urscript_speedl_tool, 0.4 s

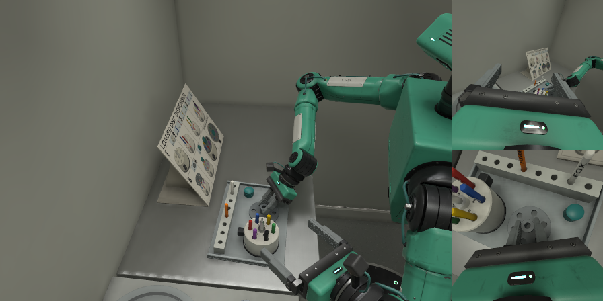R 108 939 841, -59 78 -20, -32 0 95, 27. L 109 560 418, -58 7 81, 82 3 58, 110. Base. Camera 1777, -2 63 78, 100 2 0

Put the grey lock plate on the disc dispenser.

speedl(in_tool([0.018, 0.002, -0.022, 0.00, 0.00, 0.00]), a=5) # right
rq_move(205) # right
speedl(in_tool([0.000, 0.000, 0.000, 0.00, 0.00, 0.00]), a=5) # left
rq_move(0) # left
set_base([0.000, 0.000, 0.000])
